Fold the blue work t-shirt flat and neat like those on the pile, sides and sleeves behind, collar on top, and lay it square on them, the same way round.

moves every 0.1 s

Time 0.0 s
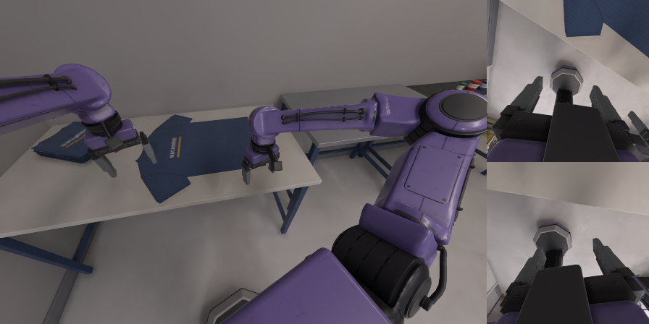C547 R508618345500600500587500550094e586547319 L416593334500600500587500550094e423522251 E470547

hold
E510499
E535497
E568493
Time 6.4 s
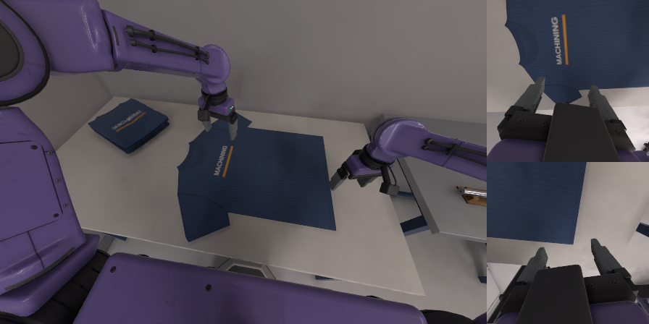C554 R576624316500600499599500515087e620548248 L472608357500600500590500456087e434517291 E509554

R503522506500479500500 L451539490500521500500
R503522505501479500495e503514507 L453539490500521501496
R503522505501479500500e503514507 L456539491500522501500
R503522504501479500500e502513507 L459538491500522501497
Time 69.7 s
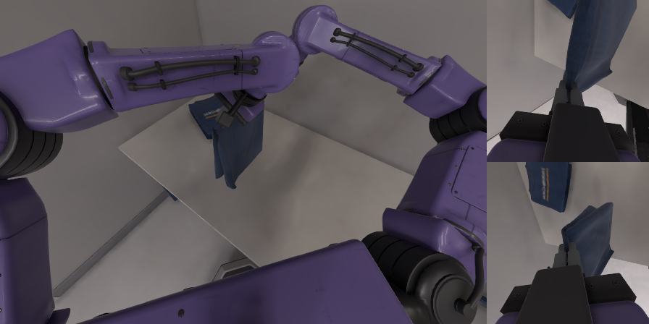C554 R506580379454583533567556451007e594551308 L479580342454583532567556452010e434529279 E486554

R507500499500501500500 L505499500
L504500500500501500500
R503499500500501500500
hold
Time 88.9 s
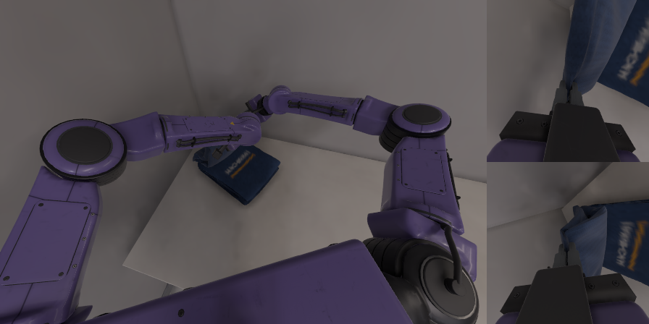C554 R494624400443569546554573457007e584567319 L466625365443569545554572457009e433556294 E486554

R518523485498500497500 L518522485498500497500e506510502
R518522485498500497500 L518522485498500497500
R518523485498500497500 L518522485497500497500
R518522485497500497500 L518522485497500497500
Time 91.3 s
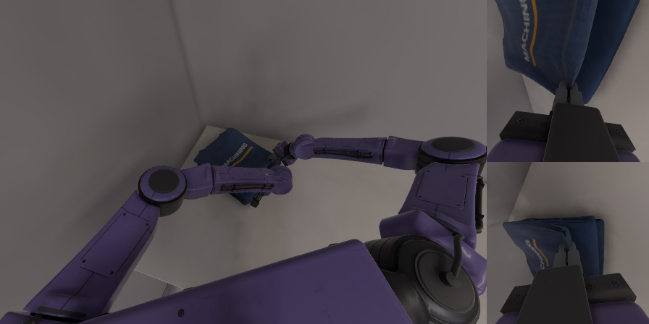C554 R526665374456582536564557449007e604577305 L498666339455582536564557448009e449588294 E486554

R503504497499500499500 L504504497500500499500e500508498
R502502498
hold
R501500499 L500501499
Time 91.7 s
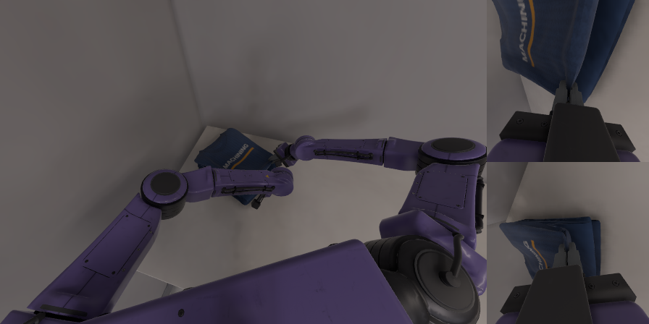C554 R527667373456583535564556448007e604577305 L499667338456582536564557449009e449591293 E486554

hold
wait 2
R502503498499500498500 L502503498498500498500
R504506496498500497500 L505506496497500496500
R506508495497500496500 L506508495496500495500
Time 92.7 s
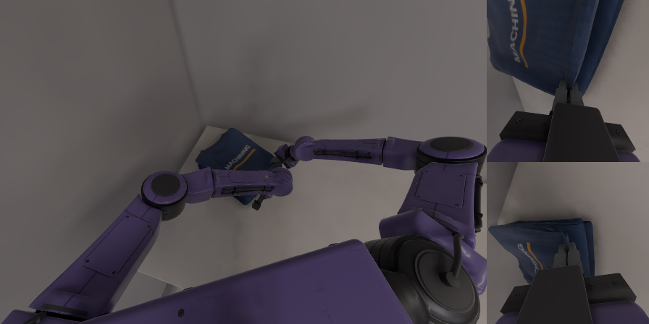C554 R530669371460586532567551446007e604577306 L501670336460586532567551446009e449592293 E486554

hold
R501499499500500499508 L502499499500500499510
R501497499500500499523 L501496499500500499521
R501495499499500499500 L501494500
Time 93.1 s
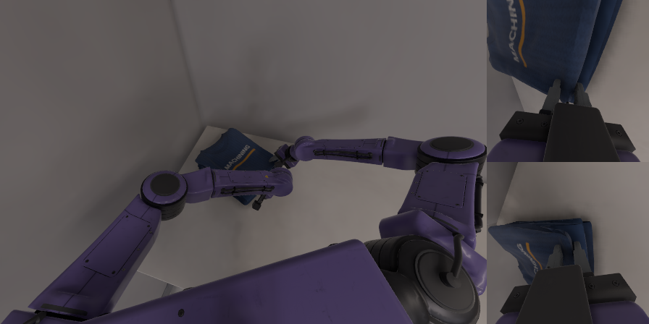C554 R530669371461586532567551446030e604577306 L501669336461586532567551446030e449592293 E486554

R501494499499500499500 L501494499499500499500
R502495497498500498500 L503495497498500498500
R505496495498500497500 L505495496497500497500
R508495493497500496500 L508495493496500496500
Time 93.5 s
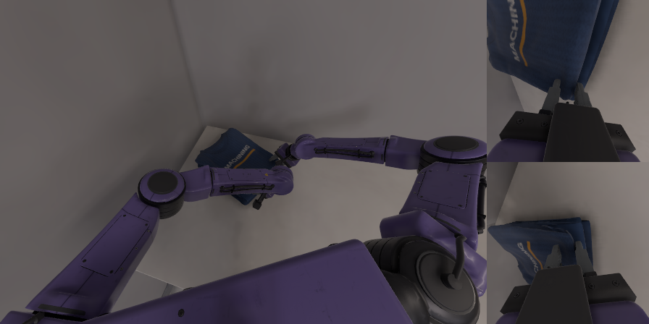C554 R530667370462588530568548445030e604576305 L502667335462588530568548445030e448591293 E486554

R511494491496500495500 L510494491496500495500e497501501
R513491490495500494500 L512491490495500494500
R514487489494500493500 L513488489495500493500
R514482488494500493500 L512483488494500493500
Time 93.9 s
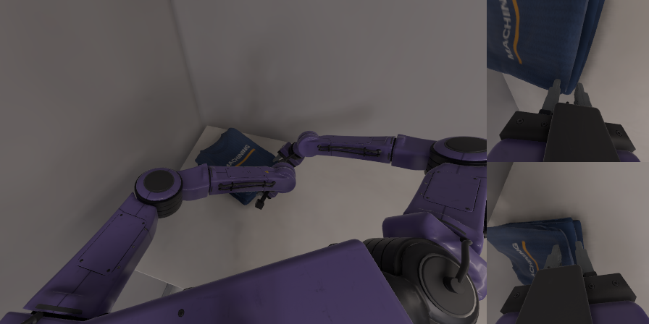C554 R535664367469591526571541443030e606574303 L506664332469591525571540443030e447590294 E486554

R516479486494500492500 L509479487494500493500
R518474485494500492500 L504474486494500493500e483490504
R521470483493500492504 L498470486494500492504
R523468481493500493500 L488468485494500493500
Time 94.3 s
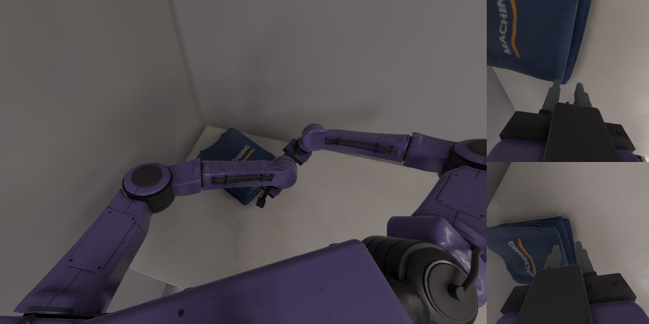C554 R541656362477595519574530440034e610571298 L508656327477596519574530440035e441586295 E486554

R525468479494500493504 L478468485494500493503
R526470478494500493500 L468470484494500494500e451487501
R528472477494500493505 L460472485494500494505e444489497
R528475476494500493500 L453476485494500494500e441491493
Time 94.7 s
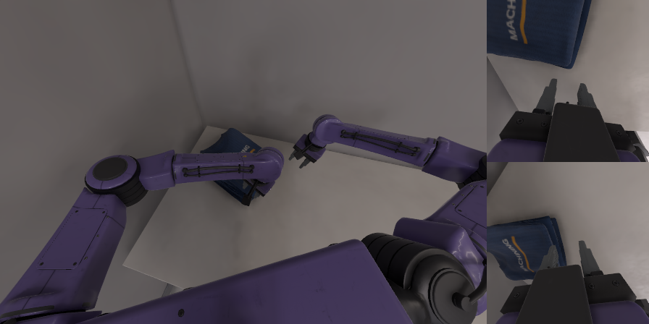C554 R550645354485598513576520438043e616572289 L499645322486598513576519438043e425582296 E486554

R528479476494500493505 L448479486494500494505e439491488
R528484477495500493500 L447484486495500495500e439494483
R527487479495500494504 L447487487495500495504e443497479
R525491480496500495500 L449491488495499496500e447499476
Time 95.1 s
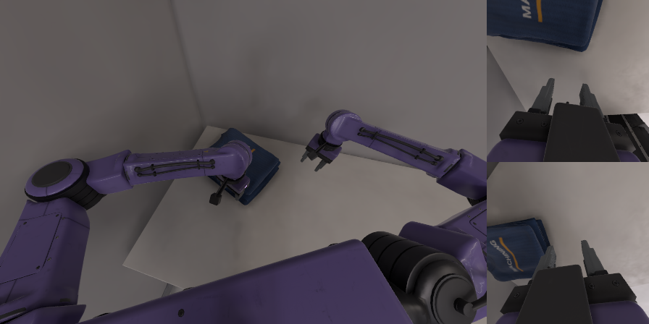C554 R560638346492599507577511438052e620576280 L481638317493600507577510437052e404579291 E486554

R523493482496500496503 L453494489496499497503e454503475
R519496485497500496500 L461496491497500498500
R515497489 L470499492498500499500
R509499493 L481500495
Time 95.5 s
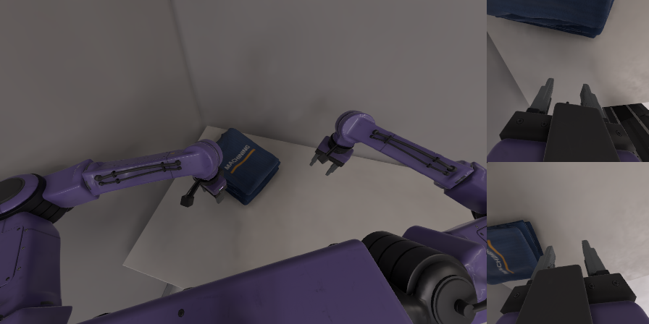C554 R567637341496600504578505437055e622581274 L467637314497600504578505437055e390580283 E486554

R504500496499500499500
hold
hold
hold
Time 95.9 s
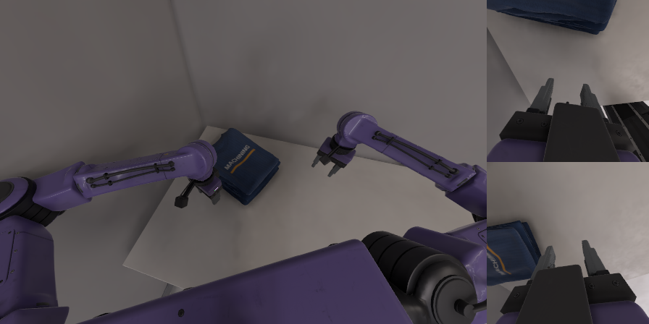C554 R568637340497600503578504437055e622581273 L465637313497600503578504437055e388579281 E486554

hold
R500499500 L500500500
B497500497
B488500487
B475501473
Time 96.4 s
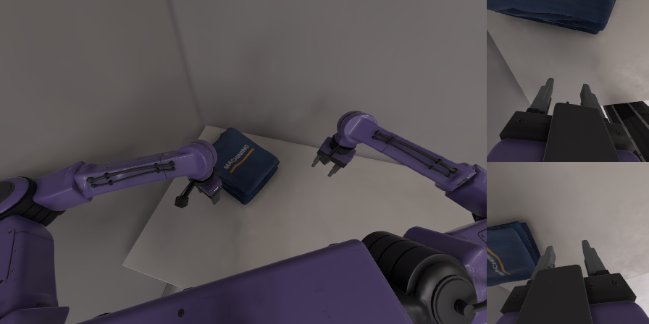C555 R568637339497600502578503437055e623581271 L465637313497600503578504437055e389579280 E486554

R502499496 L502498496500500500500 B462501458
R504498493 B452502447
L503498495 B443503438
B438504431
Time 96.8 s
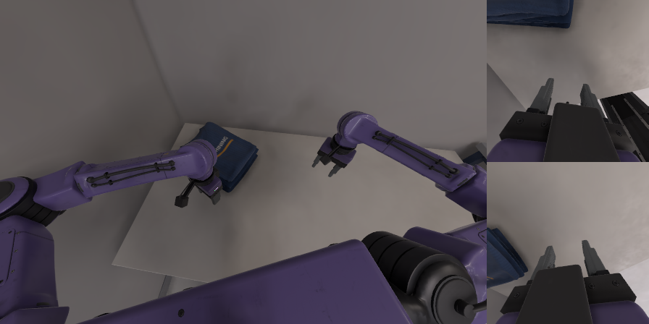C554 R568637339497600502578504437055e622581272 L465637313497600502578504437055e388579281 E486554

L500500500 B435504430
B436504431
B439504435
B445503441
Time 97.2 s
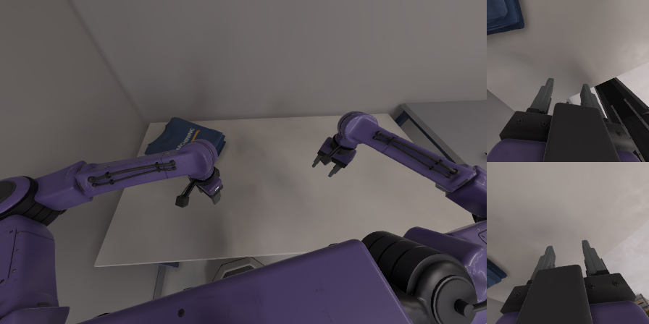C554 R568637340497600503578504437055e622581273 L465637313497600503578504437055e388579282 E486554

B454502452
B466502464
B479501477
R497501505 L497502503
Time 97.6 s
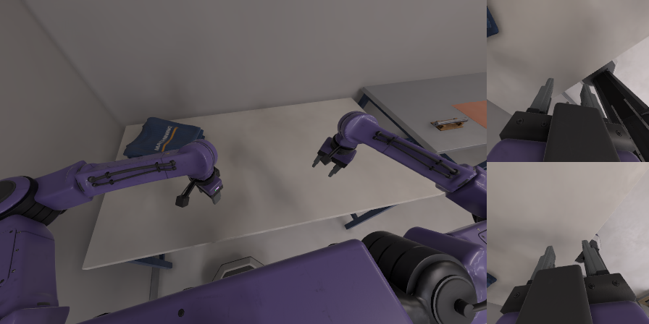C554 R568636340497600503578505437055e622582274 L465637314497600503578505437055e388579283 E486554

L497502503
hold
hold
hold
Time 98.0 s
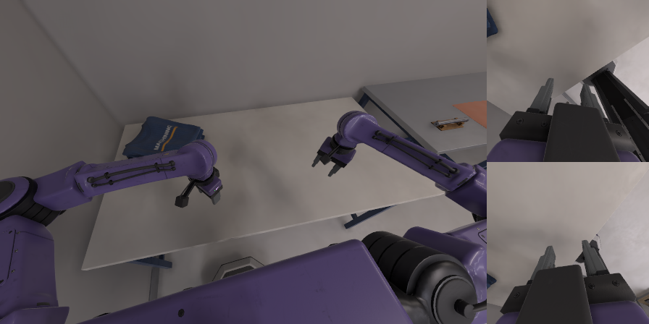C554 R568637339497600502578504437055e623581272 L465637313497600502578504437055e389579281 E486554

hold
hold
R499501501
hold
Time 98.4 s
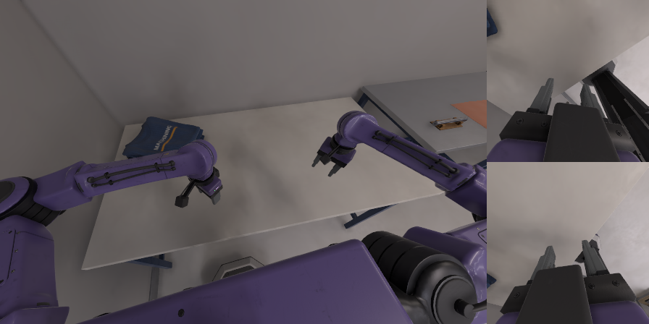C554 R568637340497600503578504437055e622581273 L465637313497600503578504437055e388579281 E486554

hold
L500499499
hold
L500500500 E503499
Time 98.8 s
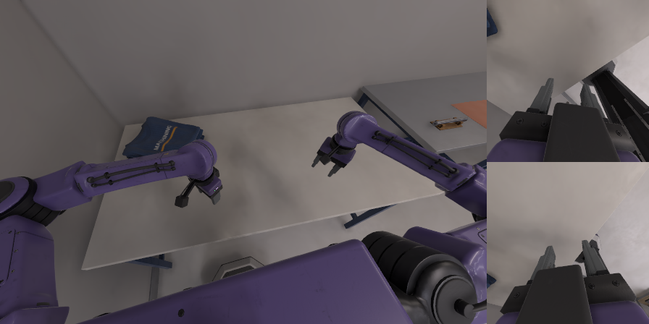C554 R568637340497600503578504437055e622581273 L465637313497600503578504437055e388579282 E486554

E522493
E551482
E583470
E601463
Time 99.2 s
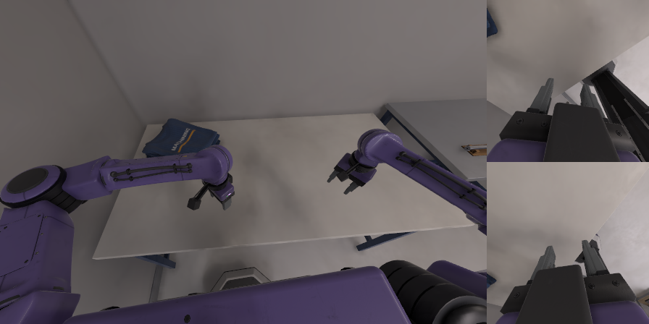C551 R585638325498600503566504425055e627582250 L478638316497600503566504425055e397580298 E495551

E600464
E578472
hold
hold
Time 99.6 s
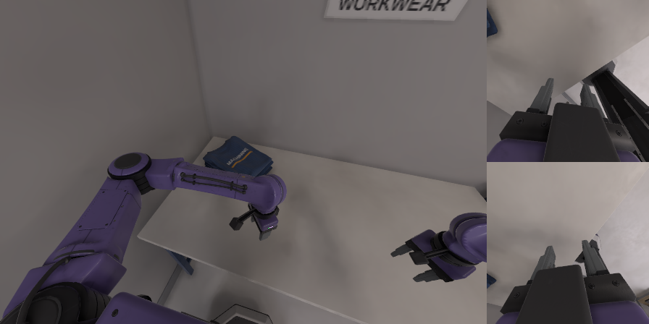C544 R611640285499600504535504406055e624584200 L509640315499600504535504407055e427583326 E516544

hold
hold
hold
hold
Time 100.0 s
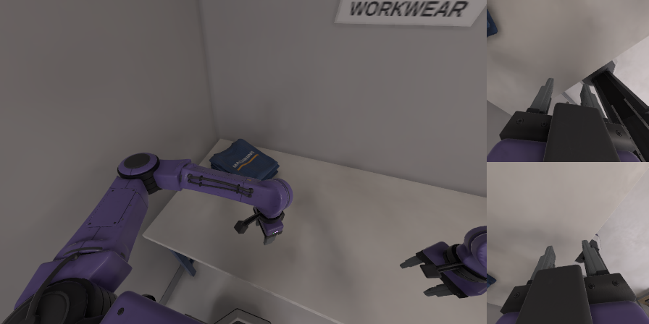C543 R613640283499600504533504406055e623584197 L511640315499600504533504406055e429583328 E517543

hold
hold
hold
hold
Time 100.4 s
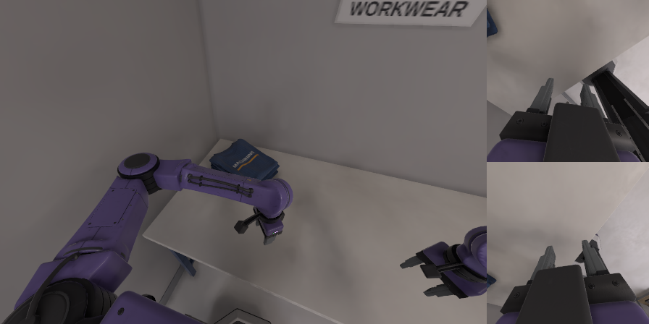C543 R613640283499600504533504406055e623584197 L511640315499600504533504406055e429583328 E517543

hold
hold
hold
hold
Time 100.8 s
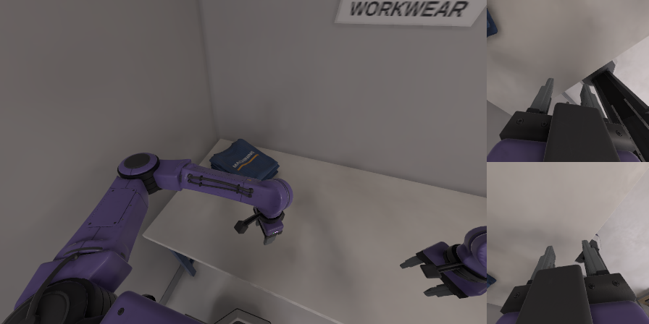C543 R613640283499600504533504406055e623584197 L511640315499600504533504406055e429583328 E517543

done
